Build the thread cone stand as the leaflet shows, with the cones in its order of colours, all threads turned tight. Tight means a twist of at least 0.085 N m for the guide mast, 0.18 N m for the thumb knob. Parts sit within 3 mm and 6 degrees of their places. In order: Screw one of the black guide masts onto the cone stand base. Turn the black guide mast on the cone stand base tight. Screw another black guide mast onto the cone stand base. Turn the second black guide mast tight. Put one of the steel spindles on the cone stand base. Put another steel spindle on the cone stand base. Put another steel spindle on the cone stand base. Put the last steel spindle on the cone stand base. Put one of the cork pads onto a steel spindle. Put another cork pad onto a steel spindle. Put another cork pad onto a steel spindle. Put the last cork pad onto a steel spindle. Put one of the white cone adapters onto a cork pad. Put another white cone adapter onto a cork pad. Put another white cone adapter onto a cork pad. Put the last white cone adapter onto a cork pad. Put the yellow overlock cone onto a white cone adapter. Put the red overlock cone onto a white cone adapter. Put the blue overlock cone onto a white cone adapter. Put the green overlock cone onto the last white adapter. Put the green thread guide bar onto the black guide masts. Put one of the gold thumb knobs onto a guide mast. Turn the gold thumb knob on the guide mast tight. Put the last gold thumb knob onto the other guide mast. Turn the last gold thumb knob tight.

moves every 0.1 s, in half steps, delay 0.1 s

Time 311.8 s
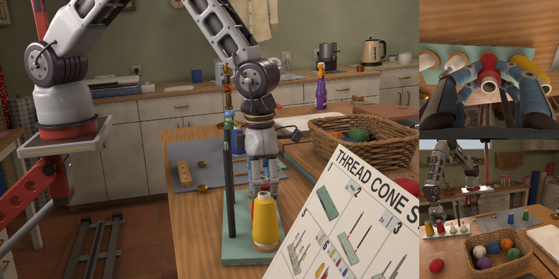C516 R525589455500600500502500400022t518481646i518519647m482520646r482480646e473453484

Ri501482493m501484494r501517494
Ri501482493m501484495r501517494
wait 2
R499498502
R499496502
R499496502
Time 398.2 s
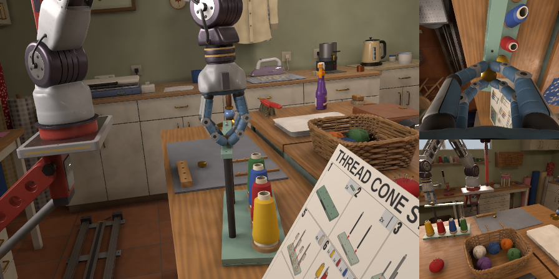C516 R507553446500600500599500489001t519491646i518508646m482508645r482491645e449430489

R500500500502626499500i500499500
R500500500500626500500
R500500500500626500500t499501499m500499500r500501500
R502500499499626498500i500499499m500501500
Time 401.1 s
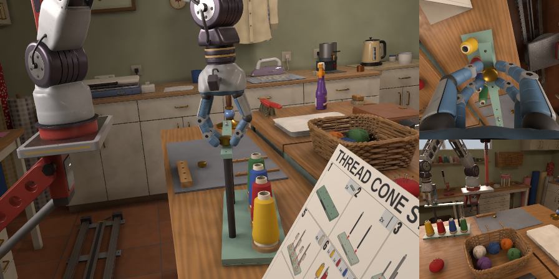C516 R507553446500600500400500508020t519483646i518519647m482518647r482483647e449430488

R500500500498390501500
R500500500500378500500
R499500498500376500500
R499500498500376500500
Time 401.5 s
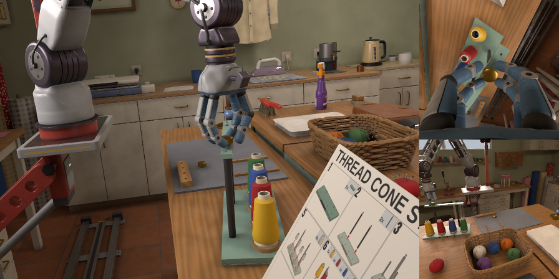C516 R507553445500600500425500434019t519483646i518518647m482518647r482483647e449430488

R500500500500374500500
R500500500501374502500
R500500500498374501500
R500500500500376500500
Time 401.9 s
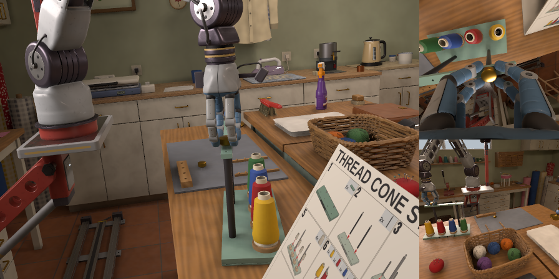C516 R507554445500600500502500400019t519483646i518518647m482518647r482483647e449430488

R500500500500376500500
R502500499500374500500
R500500500500374500500
R500500500500374500500
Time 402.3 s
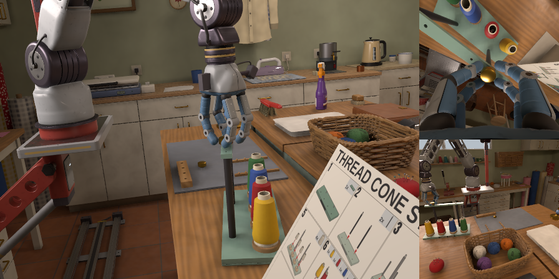C516 R507553445500600500577500437019t519483646i518518647m482518647r482483647e449430488

R500500500499376502500
R500500500498376501500
R500500500500374500500
R500500500500374500500
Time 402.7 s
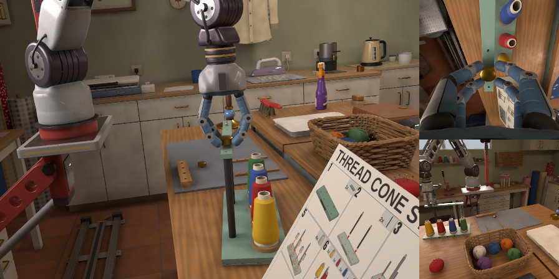C516 R507553445500600500596500529019t519483646i518518647m482518647r482483647e449430488

R500500500501374502500
R500500500499376502500
R500500500500376500500
R501500502500374500500
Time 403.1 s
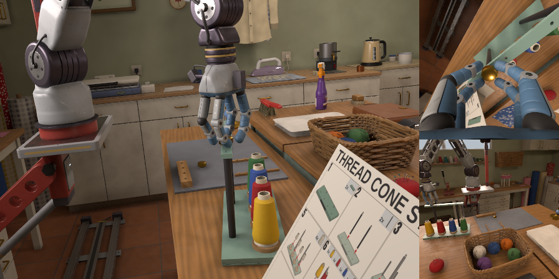C516 R507553445500600500550500587019t519483646i518518647m482518647r482483647e449430488

R500500500500374500500
R500500500498374501500
R500500500500380500500
R500500500500396500500
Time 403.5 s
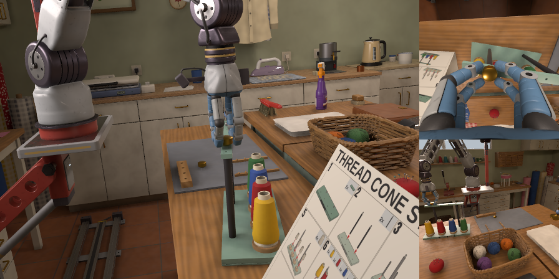C516 R507553446500600500467500594019t519483646i518518647m482518647r482483647e449430488

R500500500500420500500
R500500500498454501500
R500500500
R500500500500498500500
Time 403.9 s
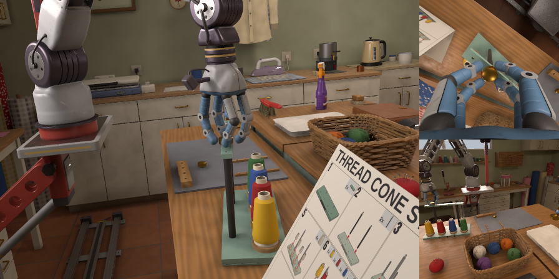C516 R507553445500600500434500575019t519483646i518518647m482518647r482483647e449430488

hold
hold
R500500500500504500500t500503500i500497500m500496500r500504500
R500500500500508500500t500504500i500495500m500495500r500506500
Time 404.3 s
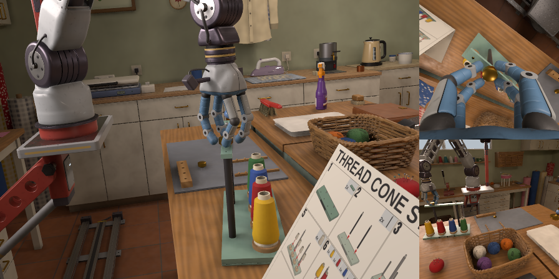C516 R507553445500600500435500576018t519483646i518517647m482517647r482483647e449430488

R500500500500512500500t500504500i500495500m500495500
R500500500500512500500t500504500i500495500m500495500r500505500
R500500500500510500500t500502500i500496499m500496499r500504499
R500500500500514500500t500509497i500485494m500485494r500515494
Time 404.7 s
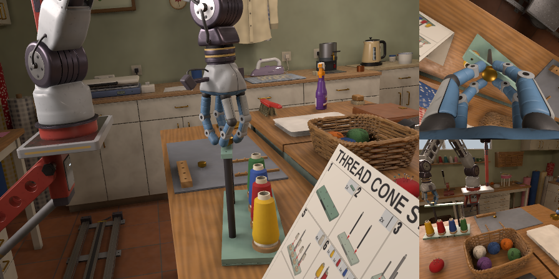C516 R507553446500600500441500581009t519488646i518513647m482512647r482490647e449430488

R500500500500534500500t500511495i500482492m500482492r500517492
R502500499500558500500i500485493m500485493r500514493
R502500499500586500500t499507497i500487494m500488495r500513494
R502498499500610500500i500488495
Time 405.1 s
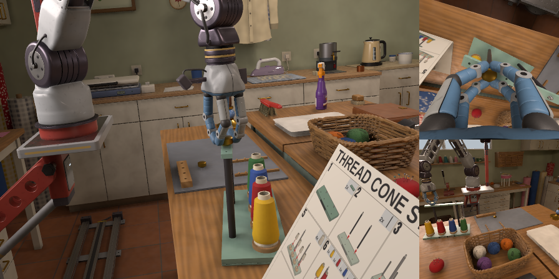C516 R507554446500600500484500599000t519493644i518508645m482507645r482494645e449430488

R502498499500622500500
R502498499499626498500m500489495
R502498499499626498500t499504499i500490496m500491496r500511496
R502498499500626500500t499503499i500492496m500492497r500509496
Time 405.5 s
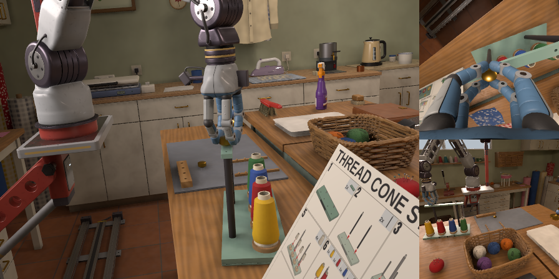C516 R507554446500600500556500583000t519493645i518508646m482507645r482493646e449430488

R501500498502626499500t499503499i500493497m500494497r500508496
R502500499500626500500t499501499i500495498m500496498r500506497
R502500499499626498500t499500500i500497499m500498499r500505498
R502500499499626498500i500498499r500504499
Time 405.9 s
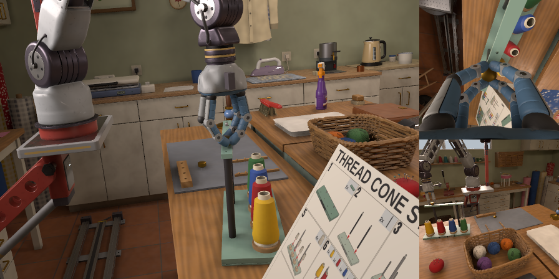C516 R507554446500600500599500510000t519491645i518508646m482506645r482492646e449430488

R499500498501626498500i500497498r500506498
R500500500502626499500t500502499i500496498m500497499
R500500500500626500500
R502500499500626500500i500497498
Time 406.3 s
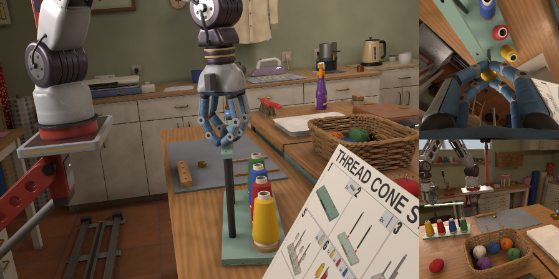C516 R507554445500600500572500431000t519492645i518508646m482507645r482492646e449430488

R502500499499626498500
R502500499499626498500
R502498499499626498500i500496498m500496498r500507497
R502498499499622498500t499503499i500495498m500495498r500507497
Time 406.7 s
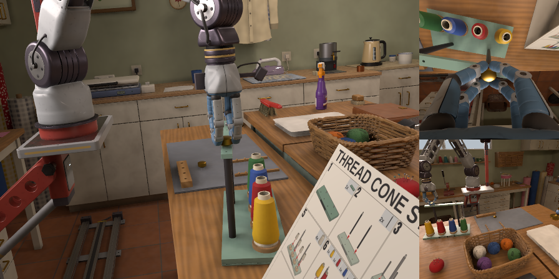C516 R507554445500600500483500401002t519490646i518508645m482508645r482495645e449430488

R502498499499604498500i500494498m500494498
R504498499500580500500t499506498m500493498r500503499
R504498499500548500500i500496498r500502499
Rt500505498i500498499m500494498
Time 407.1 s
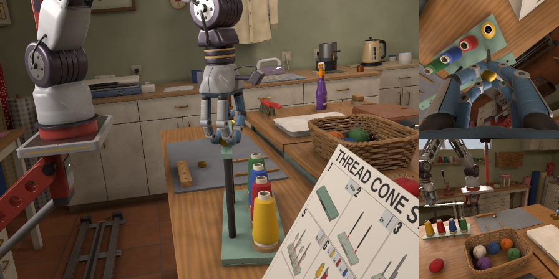C516 R507554446500600500441500419000t519490646i518504644m482508646r482500644e449430488

Rt500504499i500501500m500495499r500498501
Rt500503500i500502501m500497499r500496502
Rt500502500i500503501r500495502
R504498499502498499500t500501499i500501500m500498499r500497500
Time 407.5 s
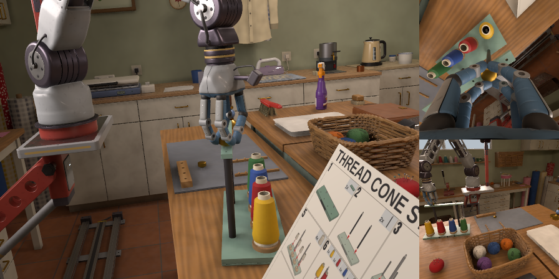C516 R507554446500600499440500420000t519490647i518505645m482509646r482500644e449430488

R504498499502494499500t500500499i500499500m500499500r500500499
R504498499500492500500t500499500i500500499m500500499
R504498499500492500500t500499500i500501500m500501500r500499500
R504498499500490500500t500498500
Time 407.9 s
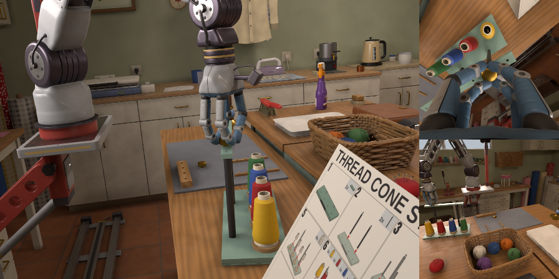C516 R507554446500600500444500417001t519489646i518506645m482509646r482499644e449430488

R503498497501490502500i500501500m500502500r500498500
R503498497501478502500t500494500i500506500m500506500r500494500
R503498497500460500500t499491500i500511501m500510500r500484502
R503498497500436500500t499494500i500513501m500510500r500482502
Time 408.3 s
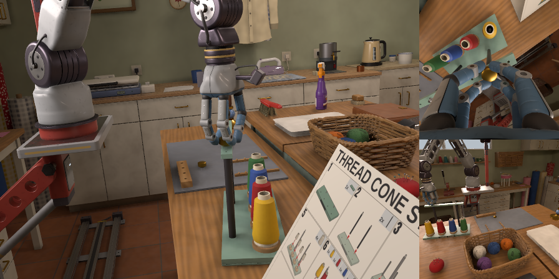C516 R507554446500600500457500410011t519483646i518510645m482514646r482493644e449430488

R502498499500412500500t500499500i500512501m500505500r500483502
R500500500500406500500t500502500i500504501m500500501r500488501
R498500501500418500500i500499501r500500501
R500502500500446500500r500505500
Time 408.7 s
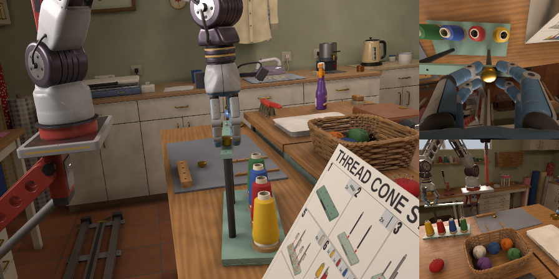C516 R507553445500600500514500401021t518482646i518520646m482518647r482476646e449430488

R500502500500474500500m500499500r500506500
R500500500
hold
hold
R500500500500504500500t500503500i500497500m500496500r500503500
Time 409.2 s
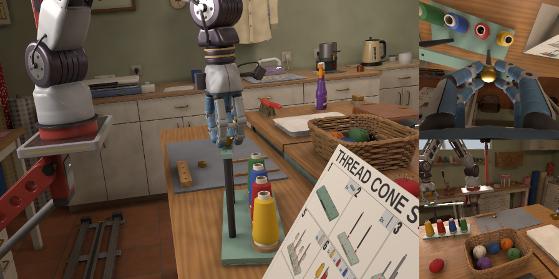C516 R507554445500600500526500403019t518482646i518518647m482518647r482482646e449430488

R500500500500508500500t500504500i500495500m500494500r500504500
R500500500500510500500t500504500i500495500m500494500r500504500
R500500500500512500500t500504500i500495500m500495499r500505500
R500500500500512500500t500504500i500496500r500505500
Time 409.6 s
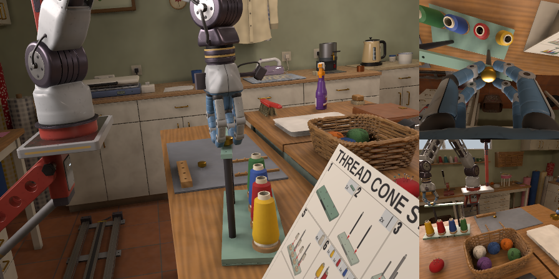C516 R507554445500600500521500402011t518487646i518513647m482512647r482486647e449430488

R500500500500514500500t500502499i500496498m500495498r500504498
R500500500500526500500t500506497i500489495m500487495r500511495
R500500500500544500500t500510495i500485492m500481491r500516492
R500500500500566500500t500509496m500483492
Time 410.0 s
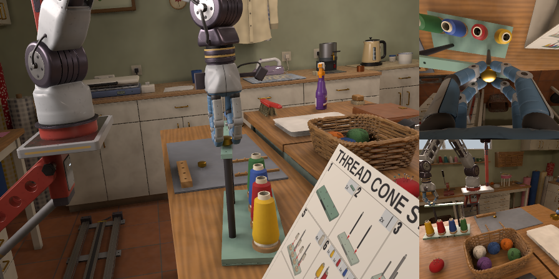C516 R507554445500600500506500400001t519490645i518507645m482510646r482489646e449430488

R502500499500580500500t500509497i500487494m500482492r500516493
R502498499500576500500t500510496i500486494m500483492r500516493
R502498501500560500500t499511495i500485493m500481491r500517492
R502498501500536500500t499510495i500487493r500515492
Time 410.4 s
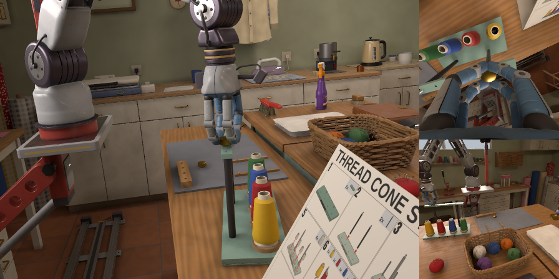C516 R507554445500600500458500409000t519493645i518503643m482507645r482493645e449430488

Rt499508497i500490495m500484493r500512494
Rt499506497i500493496m500487494r500509495
Rt499505497i500495497m500489495r500507496
Rt499503498i500497498m500490496r500505497
Rt499502499i500498499m500492497r500503498
R502498499500498500500t500496500i500506501m500501499r500496500
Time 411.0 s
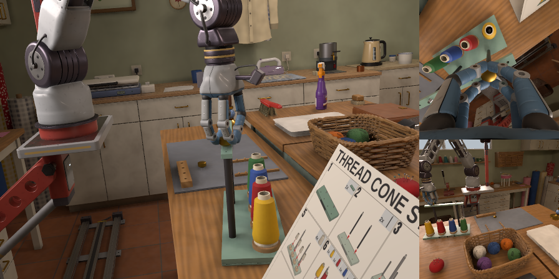C516 R507554445500600499450500414000t519492645i518503643m482508646r482494644e449430488

R502498499500494500500t500489502i500515503m500511501r500488502
R502498499500490500500t500487502i500518503m500513501r500487502
R500498500500490500500i500519503m500513501r500487501
R500500500500490500500i500510501r500493500
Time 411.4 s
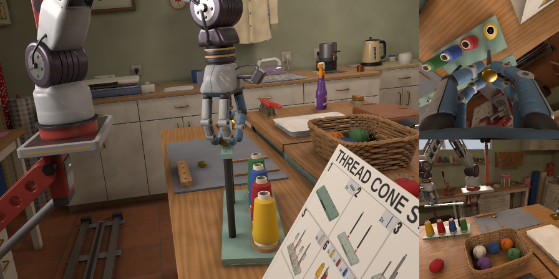C516 R507553445500600499454500411021t519481647i518517646m482518647r482482646e449430489

R500502500501480502500i500503500m500503500r500498500
R500502500501462502500i500499500m500499500
R500500500500444500500m500499500
R500500500500432500500m500499500
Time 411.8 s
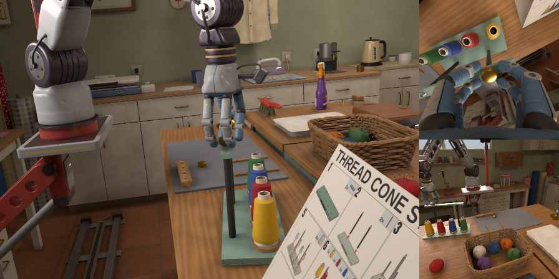C516 R507554445500600500477500403028t519478647i518522647m482522647r482478647e449430488

R500498500500442500500
R500494500
R498480501500492500500
R500460500
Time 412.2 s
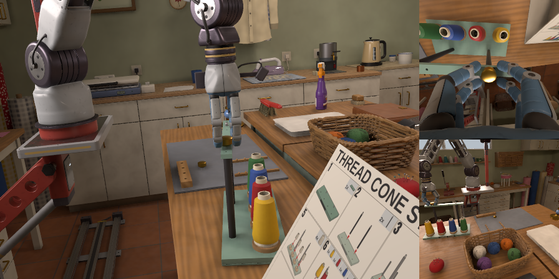C516 R507553445500600500503500400028t519478647i518522647m482522647r482478647e448429489

R499436504500498500500
R499418511500494500500
R496416524500486500500
R493430543500474500500
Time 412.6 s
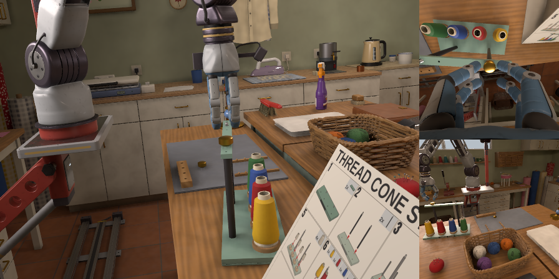C516 R507537448500600499508499400028t519478647i518522647m482522647r482478647e442423494

R489460569501460502500
R486490590501446502500
R484514607502436501500
R481528619502430499500
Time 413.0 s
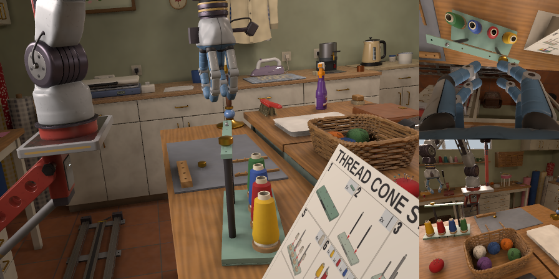C516 R505533462500600499536499407028t519478647i518522647m482522647r482478647e436418504

R481536625500426500500
R481542625500424500500
R480544623501424502500
R480548621502424501500
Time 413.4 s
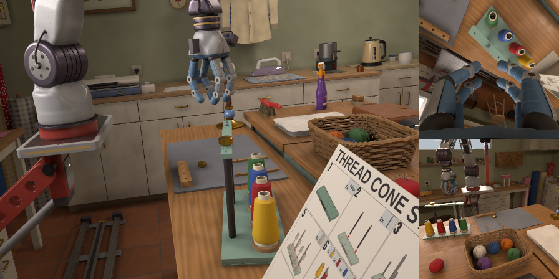C516 R501540486500600499577499437028t519478647i518522647m482522647r482478647e434415514

R482552620502424499500
R483558616502426499500
R482564614500426500500
R483570610501426502500
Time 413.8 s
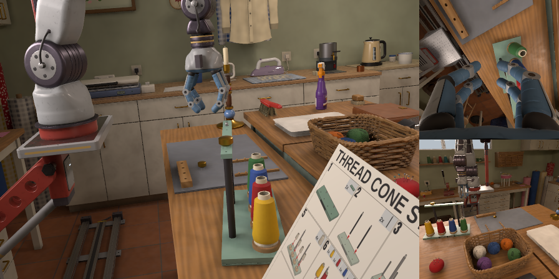C516 R497551510500600499599500484028t519478647i518522647m482522647r482478647e438416521

R483574610502424499500
R484578607502424499500
R482580606502424499500
R484580605502426501500
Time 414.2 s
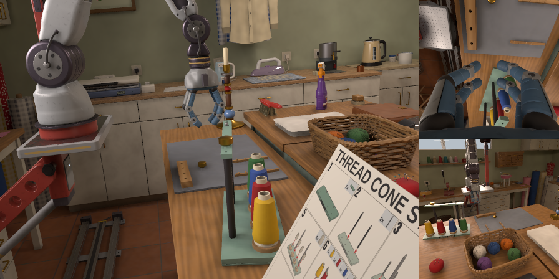C516 R493566532500600499593500537028t519478647i518522647m482522647r482478647e449421531

R483580603502426499500
R483582603500424500500
R483582602500426500500
R484580599502430499500
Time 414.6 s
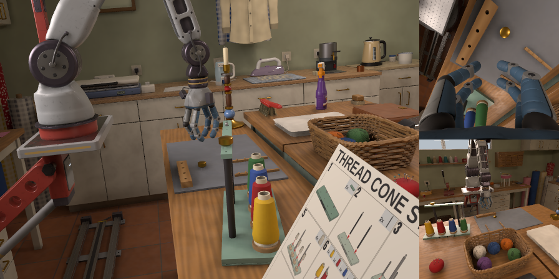C516 R490583553500600499562501579028t519478647i518522647m482522647r482478647e461432547

R486572582502442499500
R490560558502458499500
R496544532500476500500
R499526513
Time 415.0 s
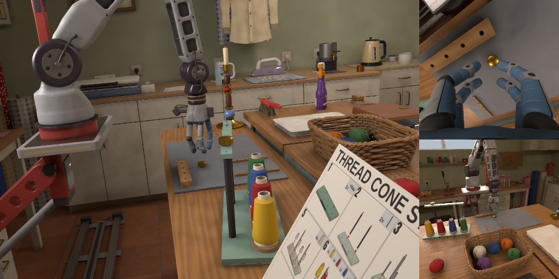C516 R487596567500600500529500596028t519478647i518522647m482522647r482478647e468442559

hold
R500502500
R500500500
hold
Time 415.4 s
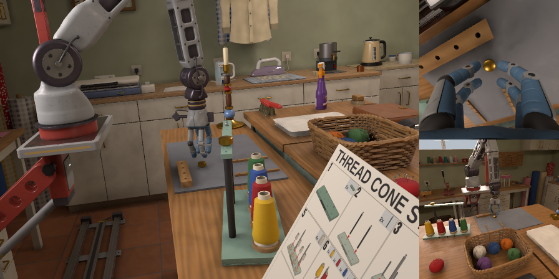C516 R487599568500600500527500596028t519478647i518522647m482522647r482478647e469443560

hold
R500504500
R498510501
R498524501
R496538501
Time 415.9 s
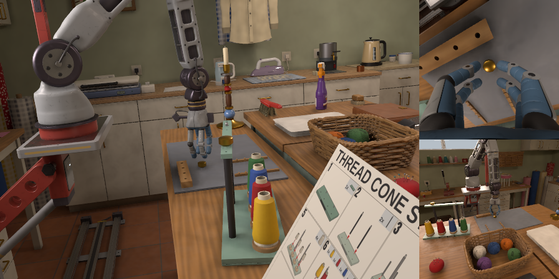C516 R487601568500600500527500596028t519478647i518522647m482522647r482478647e470445561

R498544501
R498538501
R500524500
R500514500
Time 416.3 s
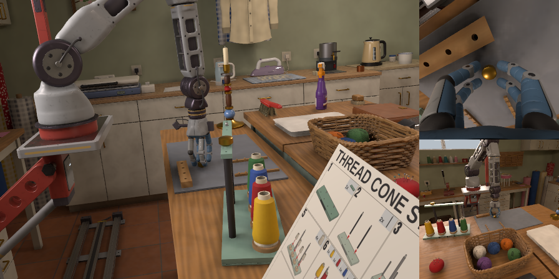C516 R486608568500600500527500596028t519478647i518522647m482522647r482478647e475452563

hold
hold
hold
hold
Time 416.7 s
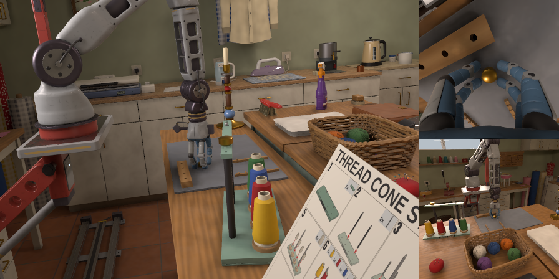C516 R487609569500600500527500596028t519478647i518522647m482522647r482478647e475452563

Rt500504500i500496500m500497500r500503500
Rt500505500i500495500m500495500r500505500
Rt500505500i500495500m500495500r500505500
Rt500505500i500495500m500495500r500505500
Rt500505500i500495500m500495500r500505500
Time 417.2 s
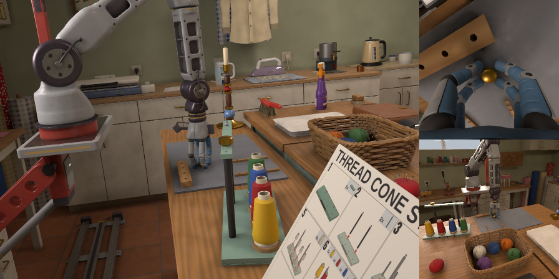C516 R487609569500600500527500596015t519485647i518516647m482516647r482484647e475452563

Rt500505500i500495500m500495500r500505500
Rt500505500i500495500m500495500r500505500
Rt500505500i500495500m500495500r500505500
Rt500505500i500495500m500495500r500505500
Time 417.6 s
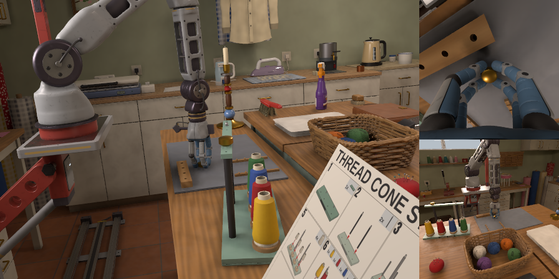C516 R487609569500600500527500596004t519491647i518511647m482512647r482488647e475452563

Rt500501500i500499500m500497500r500501500
Rt500504498i500493497m500493497r500507497
Rt500508496i500487494m500487494r500513494
Rt500512494i500482491m500483491r500518491
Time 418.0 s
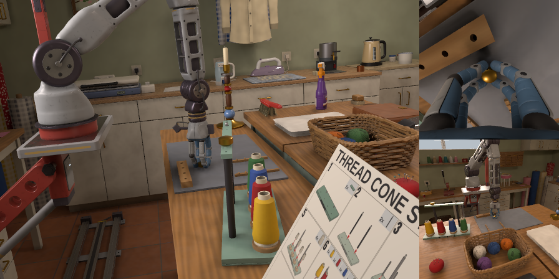C516 R487609568500600500527500596000t519494646i518507646m482508646r482491646e475452563

Ri500486493
R500498500t499510495i500486493
R500494500m500487494
R500476500r500513494
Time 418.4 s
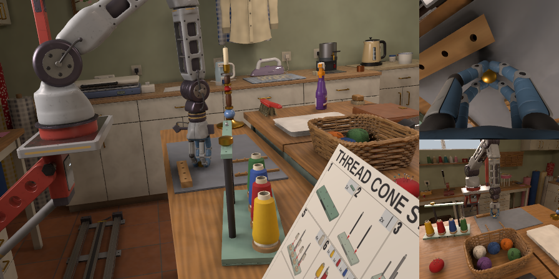C516 R487608568500600500527500596000t519494645i518507645m482506645r482493645e475452563

R499452498
R504426491500496500500
R508406475500488500500
R517396454500478500500
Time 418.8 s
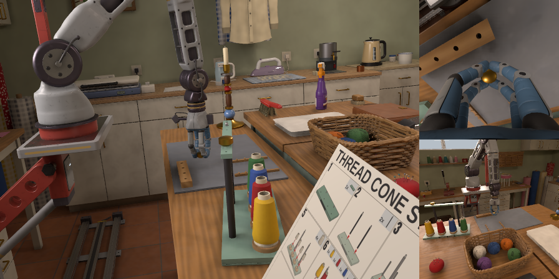C516 R487595566500600500524500597000t519494645i518507645m482506645r482493645e467440558

R528400431498466501500
R535410410498456501500
R539416397498448501500
R542418392500446500500
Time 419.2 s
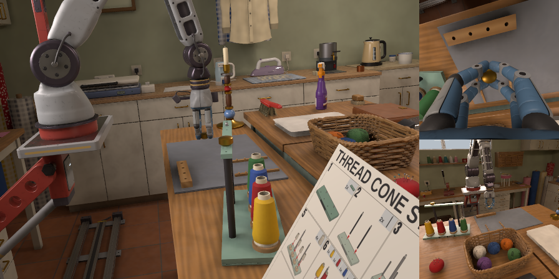C516 R494576550500600500496500600000t519494645i518507645m482506645r482493645e456427541

R544420389498446501500
R542420390498446501500
R542420392498444501500
R544422391498444501500
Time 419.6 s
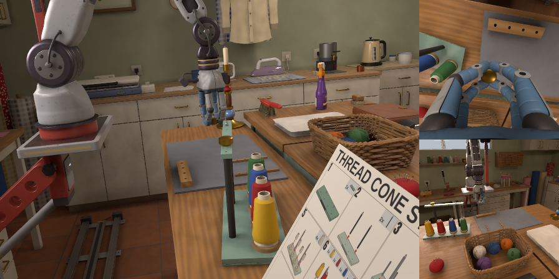C516 R503558526500600500455500589000t519494645i518507645m482506645r482493645e447420528

R544428389498444501500
R542440390498446499500
R540458392498448499500
R536482406498454501500
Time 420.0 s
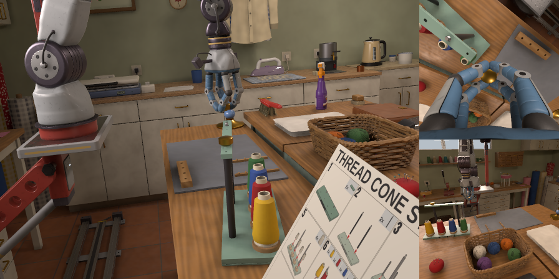C516 R511548506501600500429501570000t519495645i518507645m482506645r482493645e444419518

R527504429500466500500
R516516459500480500500
R508514481
R503510495498496501500
